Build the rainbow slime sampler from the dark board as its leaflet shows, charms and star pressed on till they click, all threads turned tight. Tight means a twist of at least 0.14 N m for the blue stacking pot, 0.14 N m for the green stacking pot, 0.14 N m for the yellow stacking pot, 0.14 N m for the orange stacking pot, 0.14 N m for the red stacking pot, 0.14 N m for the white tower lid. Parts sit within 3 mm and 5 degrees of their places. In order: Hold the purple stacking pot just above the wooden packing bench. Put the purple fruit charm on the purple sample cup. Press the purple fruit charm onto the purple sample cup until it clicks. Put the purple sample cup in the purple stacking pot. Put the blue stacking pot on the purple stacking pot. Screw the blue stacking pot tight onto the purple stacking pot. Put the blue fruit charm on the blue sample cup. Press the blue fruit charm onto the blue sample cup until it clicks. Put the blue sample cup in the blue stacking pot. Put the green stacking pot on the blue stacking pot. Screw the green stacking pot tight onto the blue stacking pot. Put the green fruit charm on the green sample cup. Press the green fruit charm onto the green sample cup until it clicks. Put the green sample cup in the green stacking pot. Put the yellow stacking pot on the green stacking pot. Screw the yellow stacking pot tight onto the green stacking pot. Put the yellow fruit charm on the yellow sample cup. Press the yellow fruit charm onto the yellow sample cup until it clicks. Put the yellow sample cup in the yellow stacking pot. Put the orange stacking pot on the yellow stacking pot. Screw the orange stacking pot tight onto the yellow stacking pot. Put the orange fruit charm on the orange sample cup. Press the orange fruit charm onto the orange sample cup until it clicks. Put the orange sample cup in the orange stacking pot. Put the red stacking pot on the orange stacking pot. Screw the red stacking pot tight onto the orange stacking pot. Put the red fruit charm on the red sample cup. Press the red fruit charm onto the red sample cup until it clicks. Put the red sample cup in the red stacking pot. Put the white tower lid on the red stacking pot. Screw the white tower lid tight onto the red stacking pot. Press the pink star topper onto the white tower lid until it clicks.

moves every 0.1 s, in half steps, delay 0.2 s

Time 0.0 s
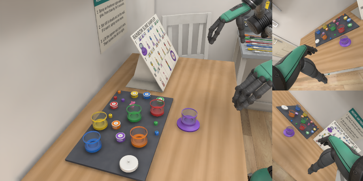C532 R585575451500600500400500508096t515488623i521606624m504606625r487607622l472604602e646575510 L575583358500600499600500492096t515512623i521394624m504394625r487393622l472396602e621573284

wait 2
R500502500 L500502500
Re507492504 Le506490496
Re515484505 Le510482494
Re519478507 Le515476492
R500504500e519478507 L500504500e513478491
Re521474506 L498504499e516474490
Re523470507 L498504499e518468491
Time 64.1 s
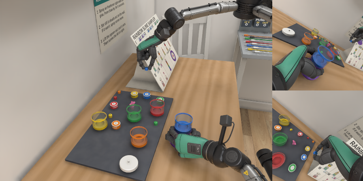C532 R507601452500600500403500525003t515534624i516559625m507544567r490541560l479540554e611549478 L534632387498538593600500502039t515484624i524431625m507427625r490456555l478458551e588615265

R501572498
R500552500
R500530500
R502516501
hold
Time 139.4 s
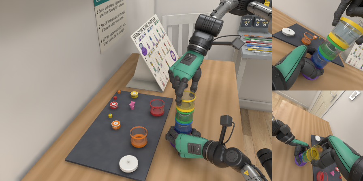C532 R534596385500600499426500432032t514515624i516579626m506545563r490543556l478542551e600543472 L534632387498538593600500502039t515484624i524432625m506427625r490456555l478458551e588615265

R500502500502604501500e439454443
R498502499502608501500
R497502501502610501500e426452414
R497502501504610502500
R499502502504610500500t504520497
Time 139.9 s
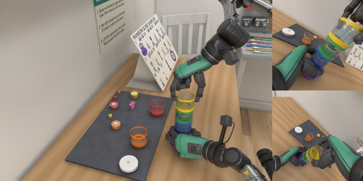C532 R534596385500600498403500526032t514514624i516579626m506545563r490543556l478542551e588533462 L534632387498538593600500502039t515484624i524431625m506427625r490456555l478458551e588615265

R500502500503610499500e443480407
R500502500503608499500e467454401
R500502500503608499500e483444400
R500502500503598499500e491456415
R500500500501582498500e494474435
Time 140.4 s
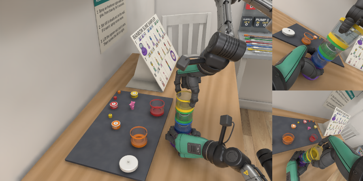C532 R534596385499600499458500591033t514514624i516578626m506545563r490543556l478542551e574524438 L534632387498538593600500502039t515484624i524431625m506427625r490456555l478458551e588615265

R499500502501552498500t508520497
R499500502501524498500
Rt512520497i499482496
hold
Rt512517498i500485497
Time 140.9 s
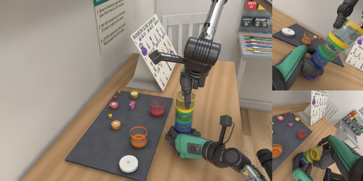C532 R534596385499600500516500599032t509514624i517578626m506545563r490543556l478542551e573518425 L534632387499538593600500502039t514484624i524432625m506427625r490456555l478458551e587615265

Rt505508500i500494500
Rt500501500i501501500
Rt500499500i500501500
Rt500499500i500502500 Lt503465490i497517495
Rt501498500i500502500
Rt501496500i500504500m500500501r500500501
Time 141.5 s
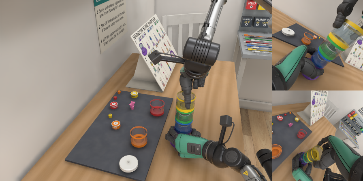C532 R534596385500600501516500599035t508512624i517580626m506545563r490543556l478542551e573518425 L534632387499538593600500502039t514484624i524432625m506427625r490456555l478458551e588615265

Rt504492500i499507500m500499505r500497503l500500503
Rt505494500i499506500m500498507r500498506l501498505
Rm500499507r500499504l501497504
Rt503500501i499502500m500500506r500500503l501498504
Ri499501500r500500502l500499504
